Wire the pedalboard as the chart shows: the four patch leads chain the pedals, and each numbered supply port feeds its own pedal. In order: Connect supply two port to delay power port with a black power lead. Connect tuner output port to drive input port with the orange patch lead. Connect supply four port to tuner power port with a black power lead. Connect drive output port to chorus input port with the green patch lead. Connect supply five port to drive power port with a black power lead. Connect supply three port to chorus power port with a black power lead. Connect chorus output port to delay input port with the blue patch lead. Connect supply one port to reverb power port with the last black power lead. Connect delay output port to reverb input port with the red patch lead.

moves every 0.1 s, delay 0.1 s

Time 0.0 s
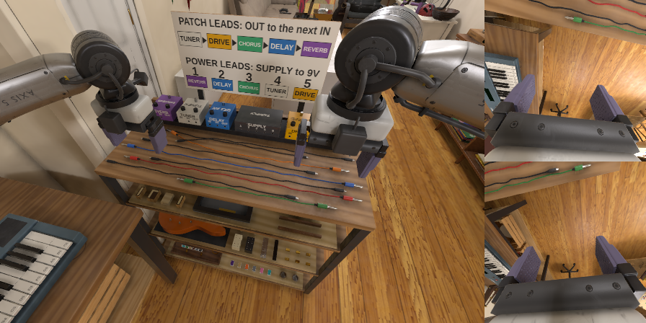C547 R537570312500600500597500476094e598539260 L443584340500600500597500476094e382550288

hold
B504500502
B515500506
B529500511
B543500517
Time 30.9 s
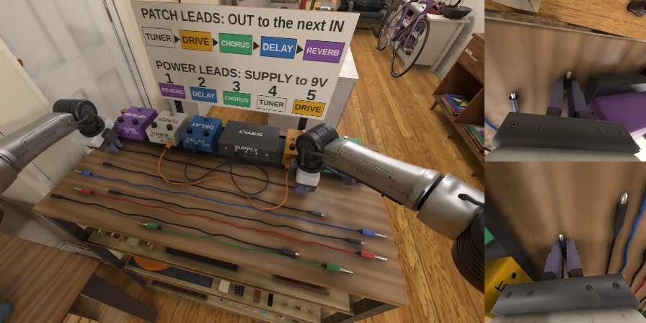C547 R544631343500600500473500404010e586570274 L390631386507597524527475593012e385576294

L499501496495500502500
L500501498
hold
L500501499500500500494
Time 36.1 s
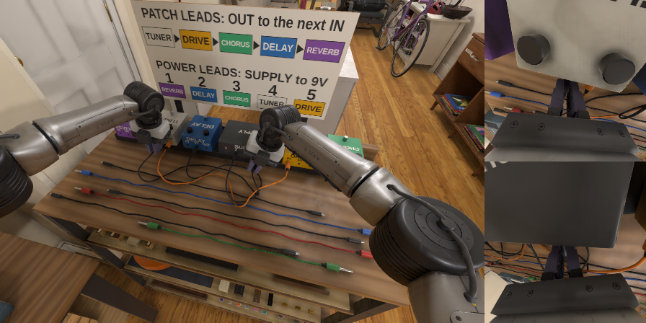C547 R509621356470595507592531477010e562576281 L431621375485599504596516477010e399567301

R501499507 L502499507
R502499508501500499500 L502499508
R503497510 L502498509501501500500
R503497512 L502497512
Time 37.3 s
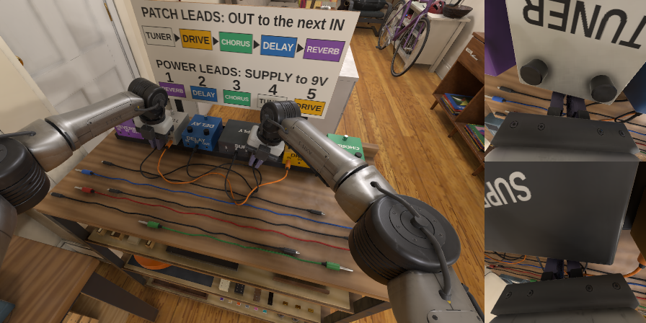C547 R509621360471595508593530478010e556576282 L432621379485599505596516477010e404568303

hold
hold
hold
hold
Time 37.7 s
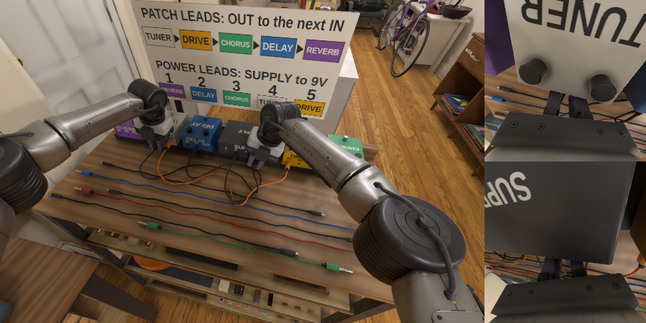C547 R509621360471595508593530478017e556576281 L432621378485599505596516477017e403568303

hold
hold
R502491495 L500491496
R505482489499502500504 L501483491500499500500
R512477480498508499500 L504477481501493499500
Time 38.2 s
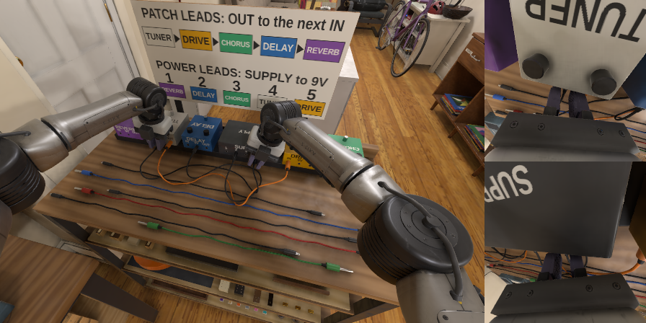C547 R510617358471595508592530477017e561574281 L432617377485599505596516477017e401566302

R517480469497515498500e550480490 L507480471501486499500e478484488
R522487461496522498500 L507486463501479498500
R524496458494526498500 L508495460501475497500
R524500457493528497500 L509500459501472497500
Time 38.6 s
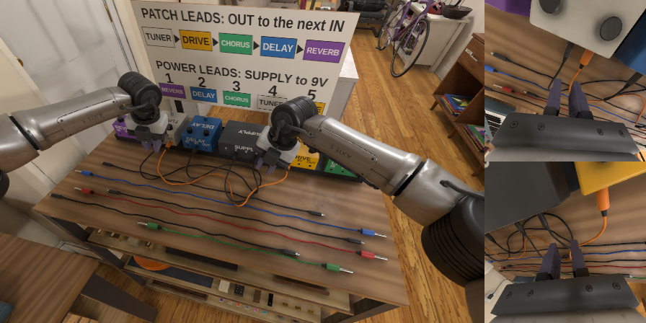C547 R517612345476596511585527455021e577568277 L434611365486599504599514499017e394562298

R523499457494529497500 L509500459500472497500
R524500457494529497500 L509500460500472496500
R525500457494529497500 L509500459501472496500
R524500457493529497500 L509500459501472497500e481498486
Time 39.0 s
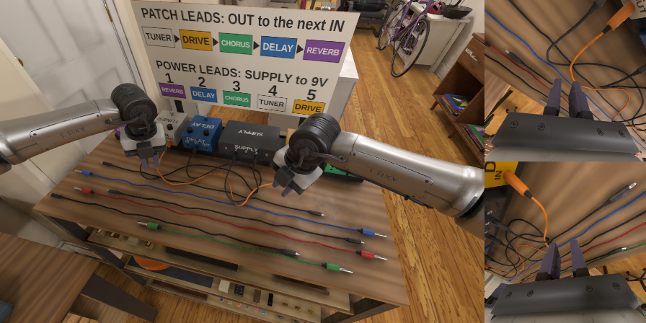C547 R528611325485598511557518419021e597562268 L439611346490600500590508542017e382561291

R524500457493530497500 L509500459501472497500e482497486
R524500457493529497500 L509500460501471496500e484499487
R524500457494529497500e524487478 L509500460500471496500e485500488
R523500457494529497500 L509500461500472497500
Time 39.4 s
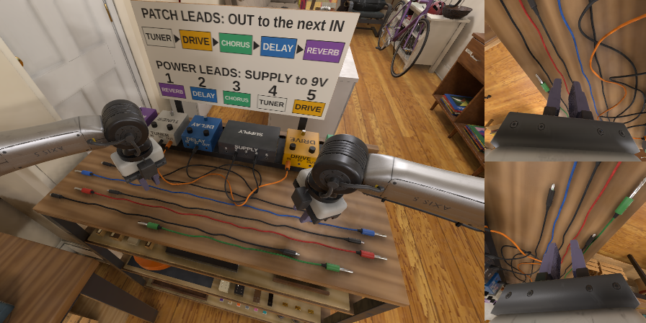C547 R537611310492599508524509403021e606558261 L442611331495600500570504572017e377561287

R522499459494527497500 L509500462501474497500
R519500465494523497500 L508500467501477497500
R515500471495519498500 L506500474500482497500
R510500481497514498500 L504500483500487498500
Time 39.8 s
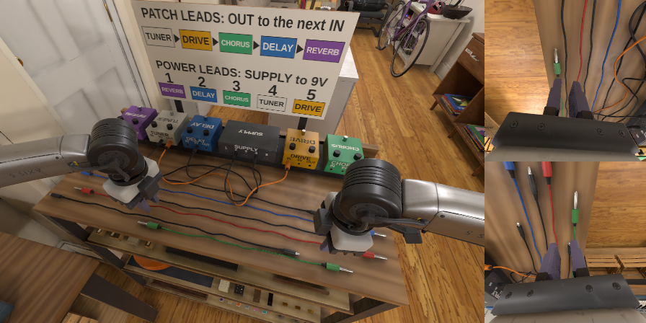C547 R545611294498600502488502401021e615554252 L445611317499600500541500591017e372561283

R507500489498509499500 L503500489500492499500
R504500495 L501500494500496500500
R502500497
hold
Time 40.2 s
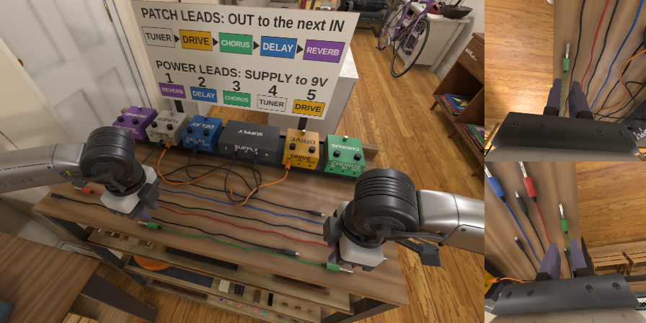C547 R548611289499600500478500403021e618554249 L446611312500600500531500595017e371561281

L500500500
R500500500500501500500
hold
hold
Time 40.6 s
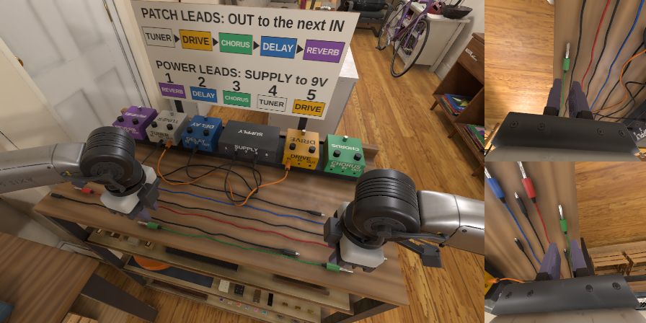C547 R548611289499600500477500403021e618554248 L446611312500600500531500595017e371561281

R500512500 L500512500
R500524500 L501525500500499500500
R500534500500499499500e498514506 L501534499e500509503
R500535500 L501535499
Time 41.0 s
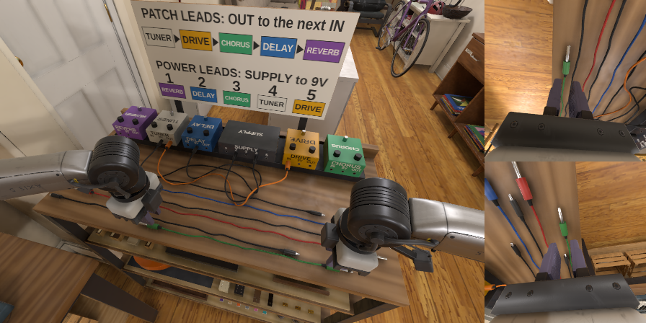C547 R548617289500600500477500403021e618556249 L446618312500600500530500595017e371563282

R500530500 L500529500
R500522500 L500522501
R500515500 L500515501
R500510500 L500510500
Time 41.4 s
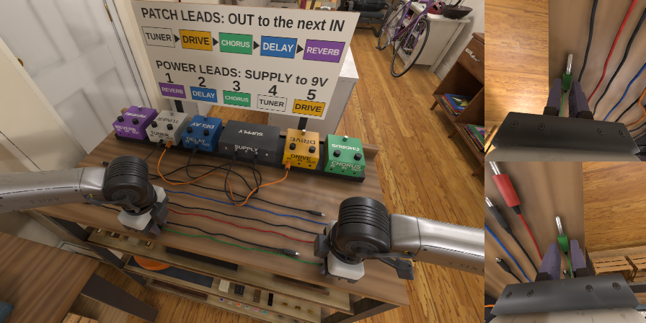C547 R548629289500600500478500403021e618562251 L446629312500600500530500595017e372567283

R500505500 L500505500
hold
L500500500
R501500500500500500480 L500500500500500500483
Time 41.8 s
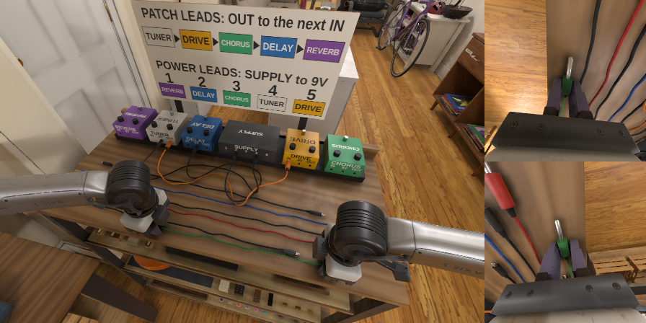C547 R548631289500600500478500403021e618564252 L446631312500600500530500595017e372568283

hold
R500500500
hold
hold
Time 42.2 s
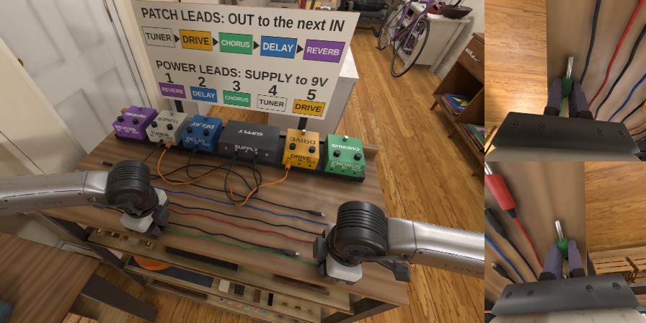C547 R548631289500600500478500403013e618564252 L446631312500600500530500595013e372568283

hold
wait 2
R498489500500499500500 L501489499
R497477501500497500500 L504477499500502499500
R498463504500494500500 L511463501500505499500
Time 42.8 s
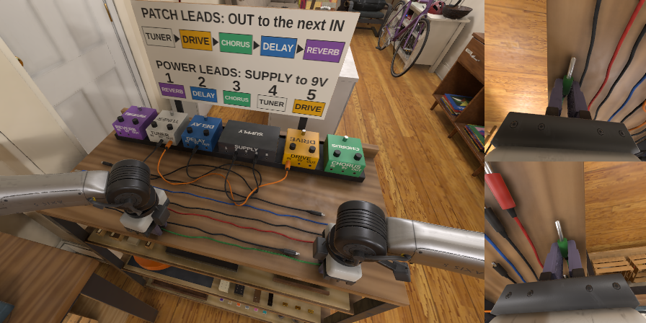C547 R548629289500600500478500402013e618563252 L446630312500600500530500595013e372568283

R500457506499489500500e499476495 L520458503501510498500e512480508
R510464510500481500500 L536464509502516497500
R520478514500475500500 L549479515502522496500
R528491516500471500500 L557492518502525495500
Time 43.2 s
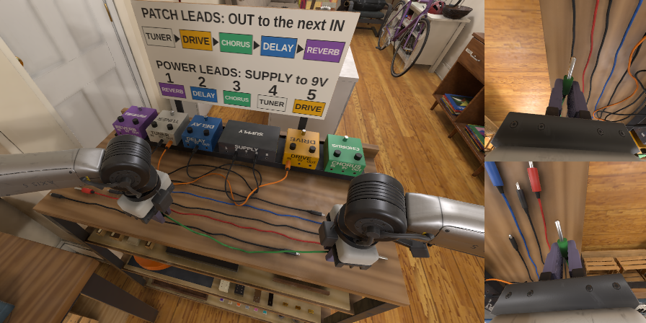C547 R549614291500600500495500400013e618555250 L455614314503600502543497590013e377561286

R529496517500470500500 L559498520503526494500
R529499517500470500500 L558500520504526494500e545499525
R529499516500470500500 L557500520504526494500
R529499516500470500500 L558500519503526494500
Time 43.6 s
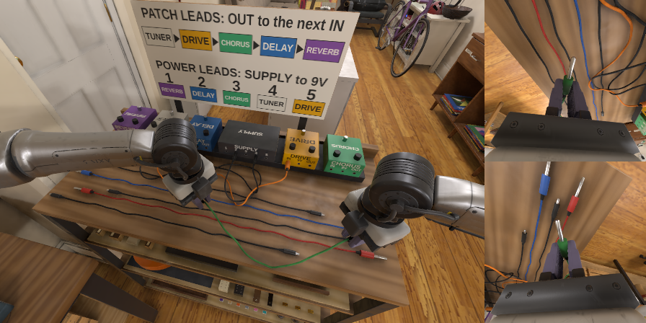C547 R560611298500600500536500407013e622557245 L479612322511599503573490568013e395560298

R530499516500470500500e505503494 L558500519503526495500
R529499517500470500500e504501495 L558500520504526495500
R529499517501470500500 L558500520504526494500
R529499517501470499500 L557501520503526494500
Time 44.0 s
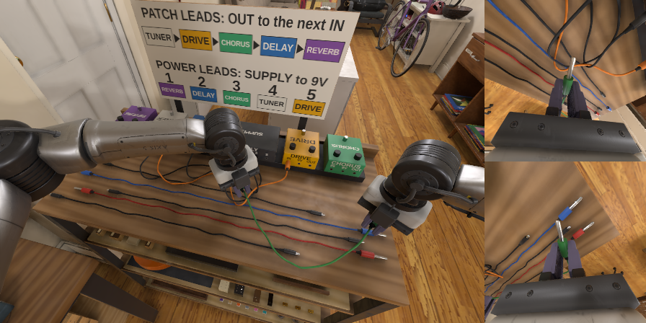C547 R572611305500600499572500431013e624559243 L503612330519598501592482536013e416562306

R529499516500471499500 L556501519503525494500
R525499514500474500500 L553501516503523495500
R520500511500479500500 L549500512503520496500
R511500507500487500500 L545503505503516497500
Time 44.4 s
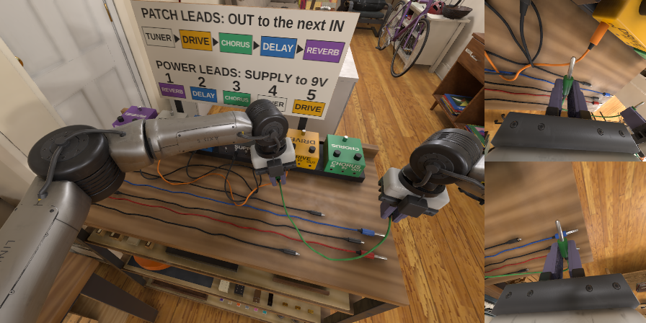C547 R584610312500600500594500465013e626561242 L526612337526596496597474501013e438567309

R504499503 L540506501503512497500
L531515502502509498500
L521522505501506498500
L512521506501503499500
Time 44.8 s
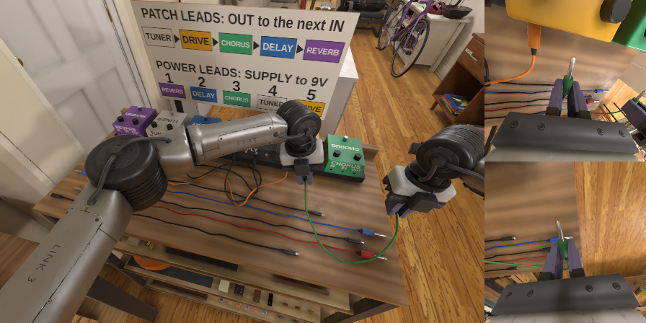C547 R587610314500600500597500476013e626562242 L544616339529596493593470480013e458573307

L506514505501502500500
L503507503500501500500
hold
L500501501
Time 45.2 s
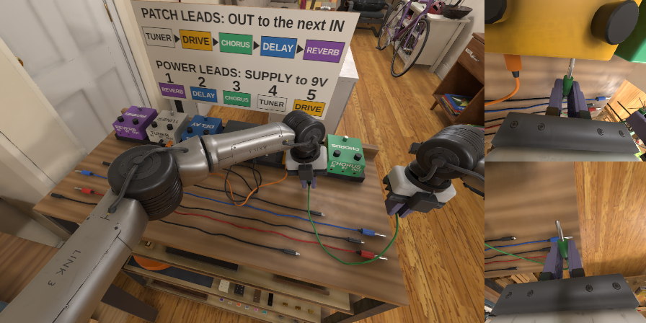C547 R587610314500600500597500476013e626562242 L547621340529595493593470477013e461575306

hold
hold
L500500500
hold
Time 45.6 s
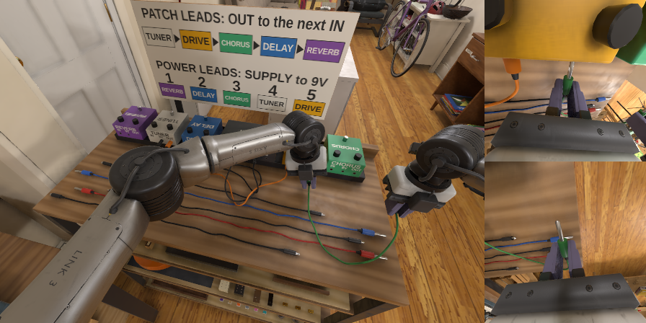C547 R587610314500600500597500476013e626562242 L547621340529595493593470478013e461575306

hold
L501500503
L502499506
L502499508
L502499508
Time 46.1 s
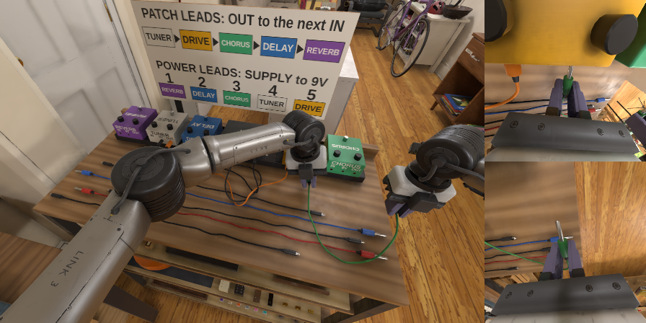C547 R587610314500600500597500476013e626562242 L547621342529595493593470478013e462575306

L503500510501500500500
L503499514
L504499515502500499500
L504498515
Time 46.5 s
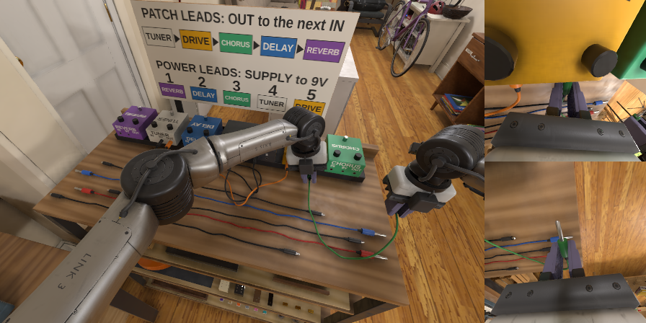C547 R587610314500600500597500476013e626562242 L548621346529595493593470477013e467576304

L503498514
L503498515
L503498512
hold
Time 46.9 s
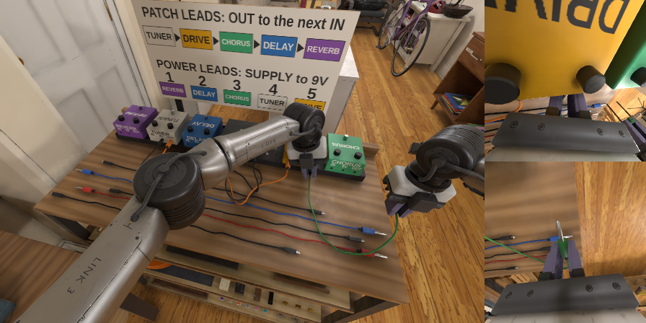C547 R587610313500600499597500476013e626561242 L549621350530595493592469477013e472576303

L501498506
hold
L501498506501500500510
L501499503501500500507
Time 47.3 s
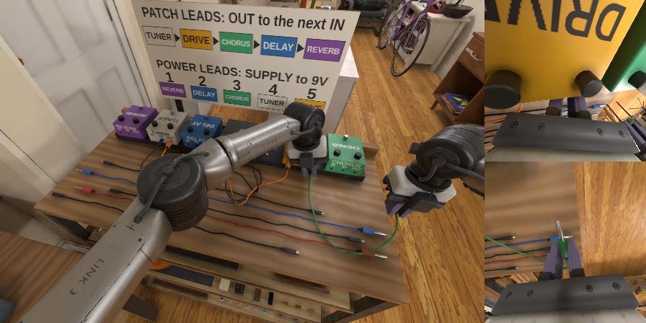C547 R587610313500600499597500476013e626561242 L550621350530595493592470477013e473576302

L500500500
hold
L500500499
R500501499
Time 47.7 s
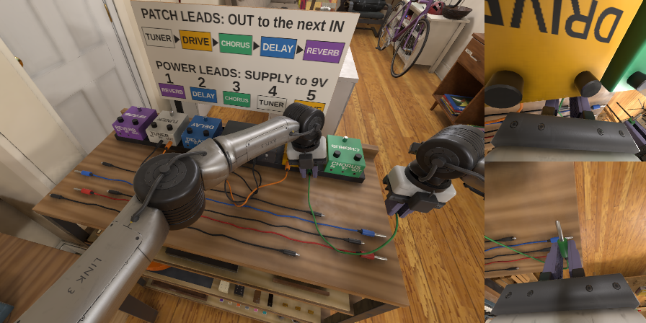C547 R587610314500600500597500476013e626562242 L549621350530595494593470477020e471576302

hold
hold
hold
hold
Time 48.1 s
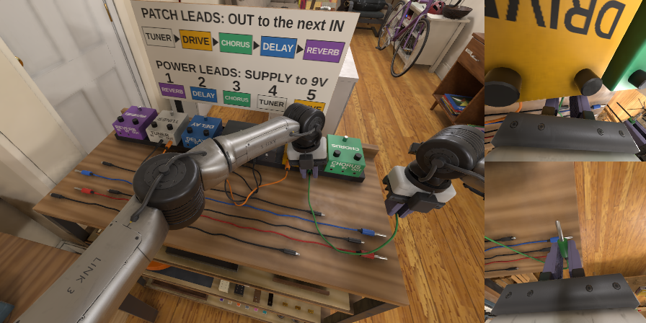C547 R587610314500600500597500476013e626562242 L549621350530595494592470477020e471576302

hold
hold
R498500502 L495490497
R496500503 L488480494500499500497
R493500505 L471476493500495501500
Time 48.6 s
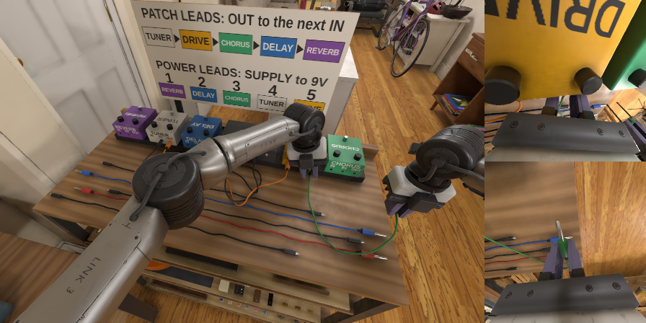C547 R587610314500600500597500476013e625562243 L548619349530595494592470477020e466574304

R492500507 L454481493499491502500e442482514
R490500508 L441488494498487502500
R488501509 L435495495497484502500
R487501510 L432500495497483503500
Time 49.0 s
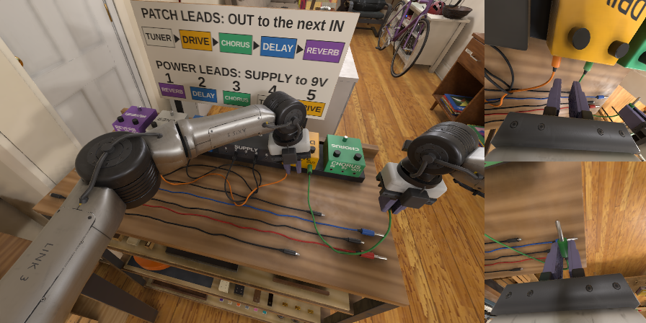C547 R584610316500600500597500476013e623562245 L532612346528596497595471488017e448568308

R486501511 L432500496497483504500
R484501513 L432500496497483504500
R483501514 L432501496497483503500
R482500515501499500500e484496515 L431501496497483503500e442494485
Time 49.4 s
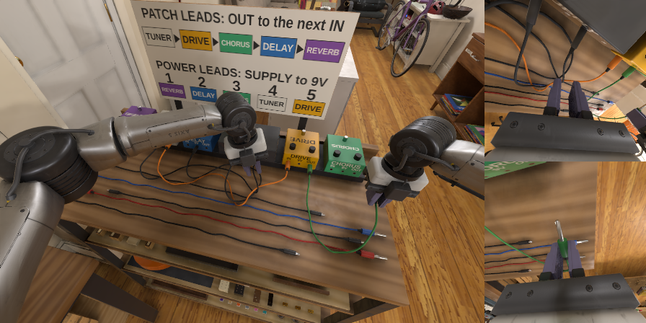C547 R578611321500600499597500476013e619562250 L505611345524597501596476513017e420566307

R482500514 L431500496497483503500
R483500514 L432500496497483504500
R484501513 L432500496497483504500
R486501511 L432500496497483504500
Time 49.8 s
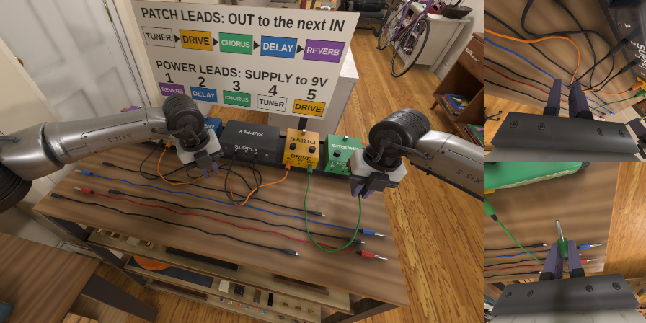C547 R571611327500600500597500477013e612561257 L476611343520598503591480537017e397565300

R486500510 L432500496498483503500
R486500508 L433501496498483503500e459499470
R487501507 L433500496498483503500
R489504507 L433499496497483504500
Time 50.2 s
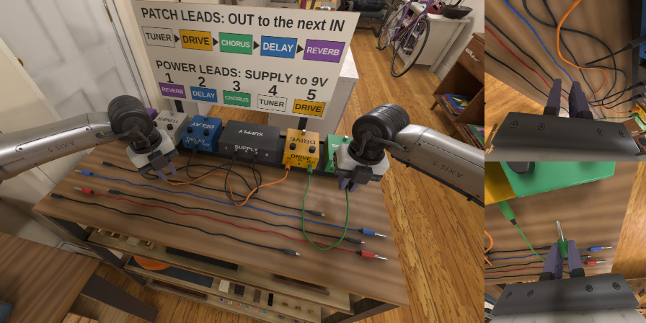C547 R565611331500600500597500477013e607561261 L448612341515599504580486559017e377565288

R492507507 L433500496497483504500
R496509506 L433500496498484503500
R499511505 L433500496498484503500
R501512504 L433500495498483504500
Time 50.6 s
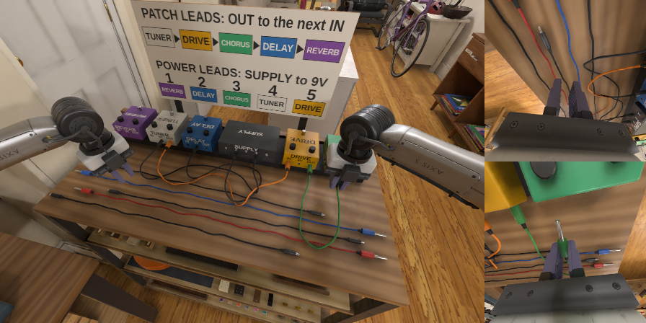C547 R561614335500600500597500477013e603563264 L416611339509600504562492578017e361568271

R501511504 L434500496498483504500
R501510504 L435499496498483503500
R501509504 L438499496498484503500
R501507503 L446500496498487503500
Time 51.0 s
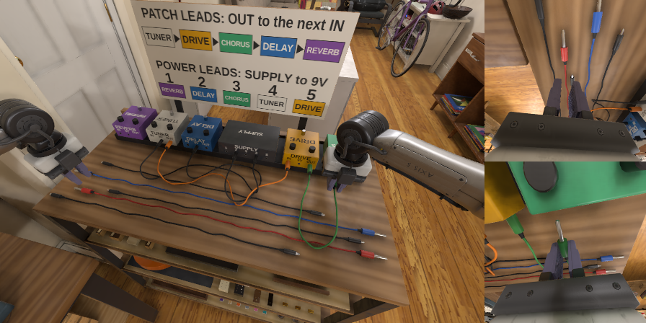C547 R561618336500600500597500477013e602565265 L392611338504600502544496590017e355570263

R501505502 L456500497498489503500
R501503502 L471500498499493502500
R500502501 L483500499500496501500
R500501500 L492500500500498501500
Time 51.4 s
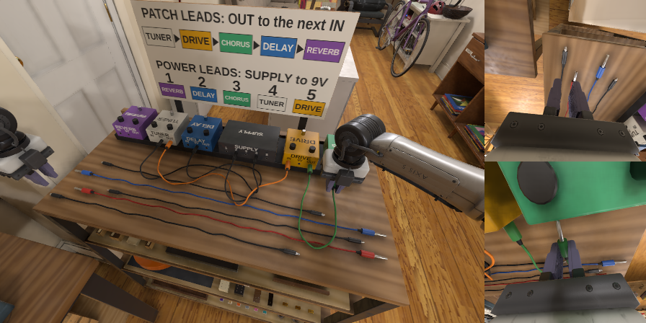C547 R562621337500600500597500477013e602567266 L373611336501600500528500596017e352571257

R500501500 L496500500
hold
hold
hold
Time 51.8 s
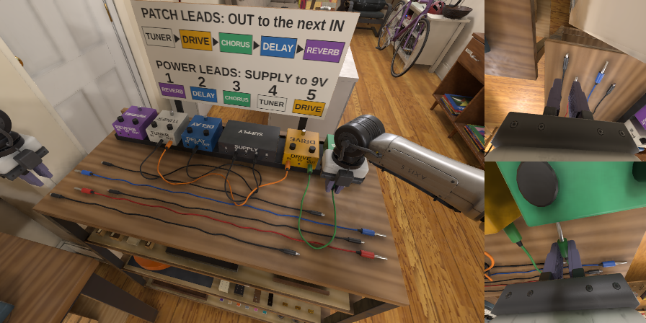C547 R562621337500600500597500477013e601567266 L371611336500600500527500596017e352572257

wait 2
R501500503
R502499506
R502499508
R501500509
R502500511
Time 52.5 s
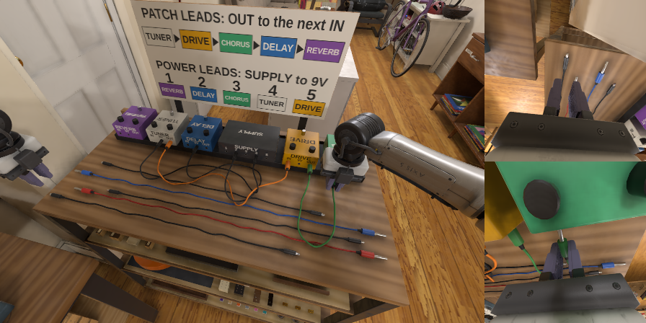C547 R562621340500600500597500477013e599568267 L371611336500600500527500596017e352572257

R503499513
R504499514501500499500
R504499515 L500500501
R504498514
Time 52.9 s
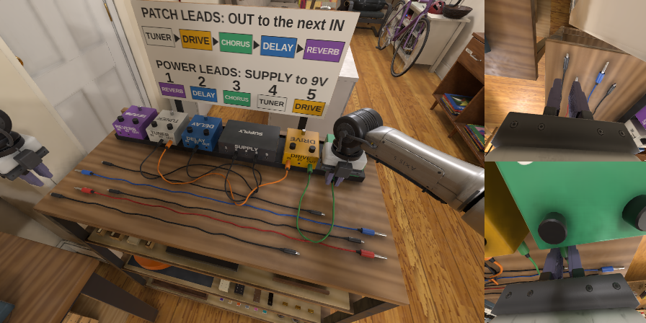C547 R563621344500600500597500477013e596568269 L371611336500600500527500596017e352572257

R504498515
R503498512502501500500
hold
hold
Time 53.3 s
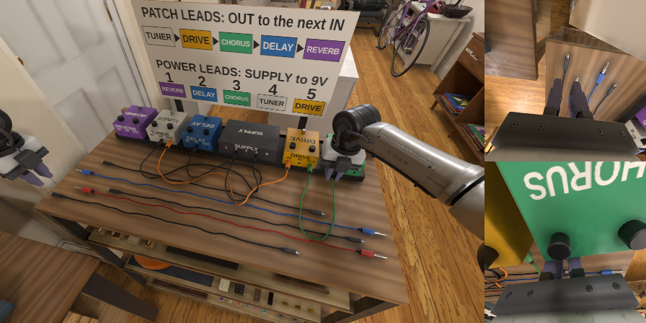C547 R564621347500600500597500476013e593569271 L371611336500600500527500596017e352572257

hold
R501499503502500500510
R500500501501500500507
R500500500
